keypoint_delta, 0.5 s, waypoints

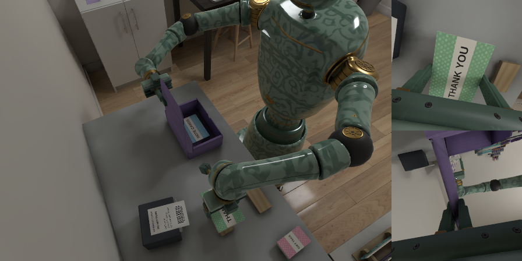R -125 639 579, 47 0 -88, 88 1 47, 8. L 58 724 221, 0 100 0, 91 0 42, 88. Base. Camera 799, -3 82 57, 100 3 0

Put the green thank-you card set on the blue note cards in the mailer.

R500500500507500504493500496 L505470617496499503506500502 B500500500
